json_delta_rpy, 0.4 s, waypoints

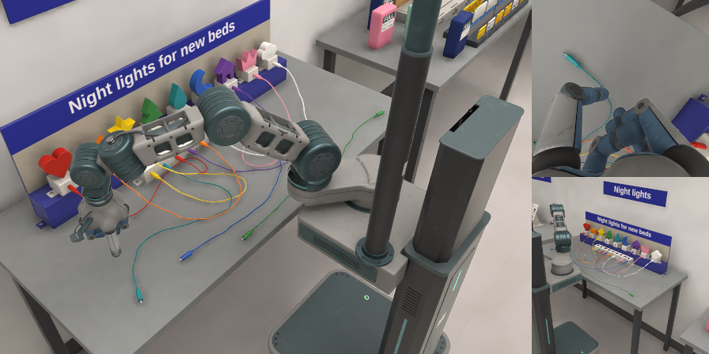R 436 544 105, 12 -5 -99, 91 -39 13, 18, tips 0 -39 157, -16 0 127, 0 -2 144, 22 0 96. Base. Camera -391 924 1056, 49 -56 -67, -75 -66 0

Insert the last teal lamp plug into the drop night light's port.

{"arm": {"position": {"x": -29.3, "y": 13.2, "z": -8.9}, "rotation": {"roll": 5.5, "pitch": 1.7, "yaw": -33.6}, "grip": 0.02, "thumb": {"thumb_x": 0.0, "thumb_y": 0.1, "thumb_z": -0.4}, "index": {"index_x": -1.0, "index_y": 0.0, "index_z": 0.0}, "middle": {"middle_x": 0.0, "middle_y": -8.1, "middle_z": -7.2}, "ring": {"ring_x": 1.0, "ring_y": 0.0, "ring_z": 2.5}}}
